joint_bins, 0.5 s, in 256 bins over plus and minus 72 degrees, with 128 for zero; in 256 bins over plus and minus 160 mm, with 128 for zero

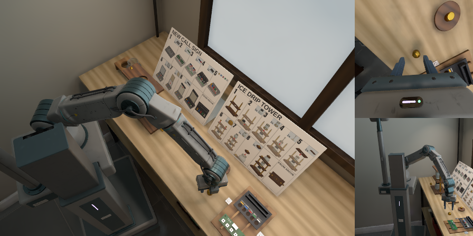R joints 121 57 -19 80 22 47 -131, -350 -449 59, 0 0 -100, -27 -96 0, 50. Torso joints 569. Base. Camera -584 -202 1095, 49 -23 -84, -43 -90 -1

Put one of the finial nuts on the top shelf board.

129 129 128 127 128 128 129 117 128 128 128 128
